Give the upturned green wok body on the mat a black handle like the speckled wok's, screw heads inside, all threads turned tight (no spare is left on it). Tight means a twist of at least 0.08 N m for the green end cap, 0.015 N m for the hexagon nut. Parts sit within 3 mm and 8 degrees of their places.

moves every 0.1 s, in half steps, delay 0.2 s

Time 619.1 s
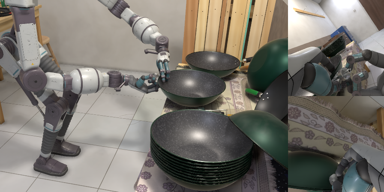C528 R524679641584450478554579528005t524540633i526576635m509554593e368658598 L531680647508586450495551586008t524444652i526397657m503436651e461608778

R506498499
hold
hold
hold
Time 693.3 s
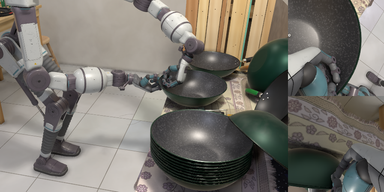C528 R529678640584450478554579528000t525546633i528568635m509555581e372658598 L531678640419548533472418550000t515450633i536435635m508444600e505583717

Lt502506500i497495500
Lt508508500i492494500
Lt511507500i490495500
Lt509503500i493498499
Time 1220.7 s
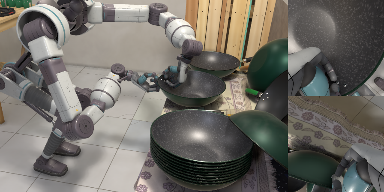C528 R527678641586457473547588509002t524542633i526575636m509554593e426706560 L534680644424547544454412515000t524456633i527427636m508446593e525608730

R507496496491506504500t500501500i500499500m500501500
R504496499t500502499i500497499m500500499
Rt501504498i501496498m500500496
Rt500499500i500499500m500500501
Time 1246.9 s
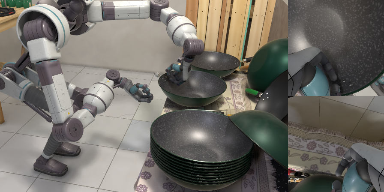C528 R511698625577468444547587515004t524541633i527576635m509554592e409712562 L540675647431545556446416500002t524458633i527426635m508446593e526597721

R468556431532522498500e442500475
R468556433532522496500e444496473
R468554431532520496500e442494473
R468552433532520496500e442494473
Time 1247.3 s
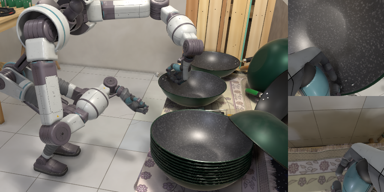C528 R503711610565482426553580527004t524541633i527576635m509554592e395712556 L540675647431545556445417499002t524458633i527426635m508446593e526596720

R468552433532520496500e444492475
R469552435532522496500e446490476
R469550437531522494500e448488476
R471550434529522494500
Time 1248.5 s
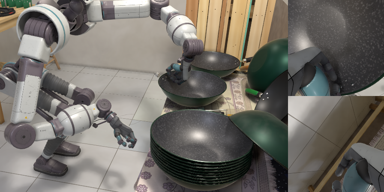C528 R483744568525532409580546538004t524541633i527576635m509554592e361703540 L540675647431545556445417499002t525458633i527426635m508446593e526596720

R471544438527524491500
R473544438526524489500
R473546438526524489500
R473544438526526489500
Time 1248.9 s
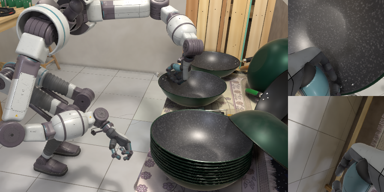C528 R475756553511551414591530529004t524541633i527576635m509554592e352698536 L540675647431545556445417500002t524458633i527426635m508446593e526596720

R473544438526526489500
R474544440524524489500e467480490
R474544440524524489500e470482492
R474542440524526487500e469486498
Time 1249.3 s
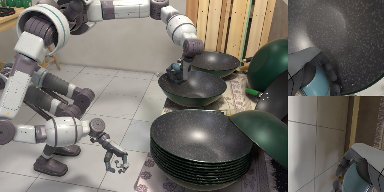C528 R470765542501564423597519517004t524541633i527576635m509554592e344693534 L540675647431545556445417500002t524458633i527426635m508446593e526596720

R473542438522528487500
R473542438522528487500
R472544440522528487500
R472542440522528487500
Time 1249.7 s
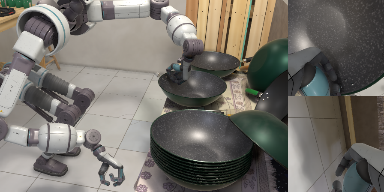C528 R463776527493578438600507496004t524541633i527576635m509554592e338691535 L540675647431545556445417500002t525458633i527426635m508446593e526596720

R472542442522528487500
R474542440520528488500e484498511
R474544440518528486500e487504515
R474542440518530486500e490508522
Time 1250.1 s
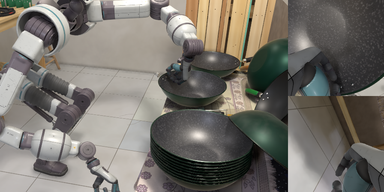C528 R456786515489588453597499475004t524541633i527576635m509554592e333691538 L540675647431545556445417500002t524458633i527426635m508446593e526596720

R473542444518532486500e491512526
R475540444518530486500e497514525 L500498500
R472544442516530489500e498516523
R472544442516530489500e502516522
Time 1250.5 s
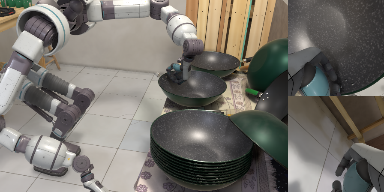C528 R451795505489594467590495456004t524541633i527576635m509554592e332693543 L540675647431545556445417500002t524458633i527426635m508446593e526596720

R472542442516532487500e507518523
R472540442514532487500e511520524
R473542444512532487500e515522525
R475542444512534487500
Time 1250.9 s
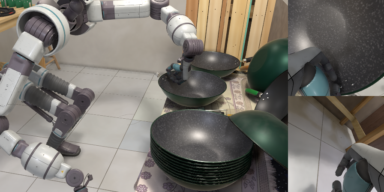C528 R445804493491598481576494435004t524541633i527576635m509554592e333696547 L540675647431545556445417500002t525458633i527426635m508446593e526596720

R473542444512534489500
R473542444512534489500
R473542444512534487500
R475538448510530490500
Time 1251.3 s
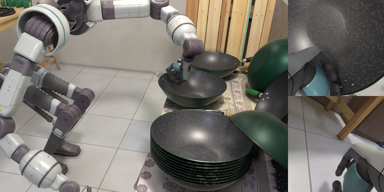C528 R438815479498600494554496416004t524541633i527576635m509554592e338701551 L540675647431545556445417500002t524458633i527426635m508446593e526596720

R486524470505518495500
R494508491
hold
R500498500500500500500
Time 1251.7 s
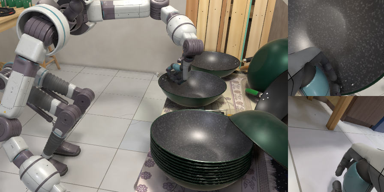C528 R436819474501600497544497410004t524541633i527576635m509554593e343704552 L540675647431545556445417500002t524458633i527426635m508446593e526596720

hold
hold
R505490507498486498500
R511480516497472496500
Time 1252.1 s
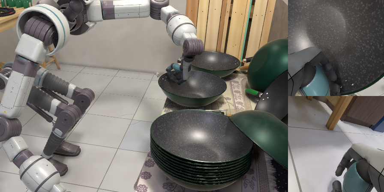C528 R436819474501600498543497410004t524541633i527576635m509554593e342703552 L540675647431545556445417500002t524458633i527426635m508446593e526596720

R512476520497466496500
R510478520500466498500
R512478520499464496500
R512478520499464496500
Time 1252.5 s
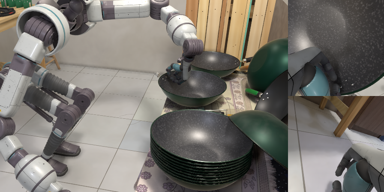C528 R438815478504600496563495422004t524541633i527576635m509554593e337696544 L540675647431545556445417499002t524458633i527426635m508446593e526596720

R512478520499466496500
R512476520501466496500
R510478520502464498500
R512478518500464498500
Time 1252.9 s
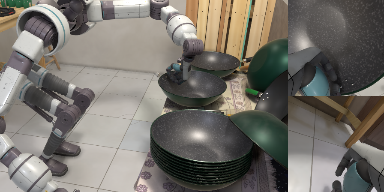C528 R441810482507600496580492441004t524541633i527576635m509554593e334687532 L540675647431545556445417499002t524458633i527426635m508446593e526596720

R512478518499466496500
R510476520501466496500
R510476520502464498500
R512476518500464498500
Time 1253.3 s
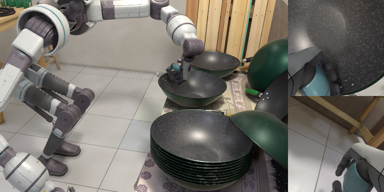C528 R445804487510599497594489467004t524541633i527576635m509554593e336676519 L540675647431545556445417499002t524458633i527426635m508446593e526596720

R512476518499466496500
R512478520499466496500
R512478520500464498500
R511478516502466498500
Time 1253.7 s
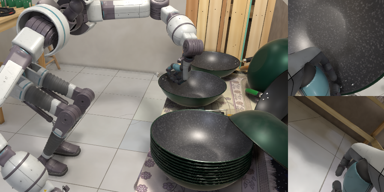C528 R447800491513599498599487489004t524541633i527576635m509554593e341665508 L540675647431545556445417500002t525458633i527426635m508446593e526596720

R506486509502480500500
hold
hold
hold
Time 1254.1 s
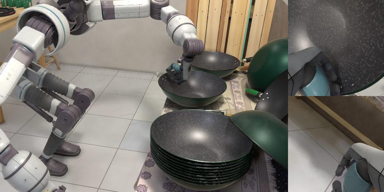C528 R449797493514599500599486504004t524541633i527576635m509554593e347659502 L540675647431545556445417500002t524458633i527426635m508446593e526596720

R514498538500488500500
R528498578500478500500
R535500595500474500500
R531500594500474500500
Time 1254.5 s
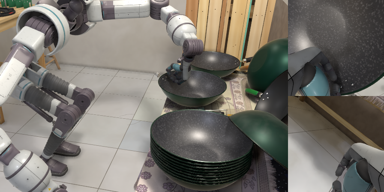C528 R453797504514599502598486515004t524541633i527576635m509554593e350659501 L540675647431545556445417500002t524458633i527426635m508446593e526596720

R531498592500474500500
R533498593502474500500
R533500593502476500500
R533500593502476502500
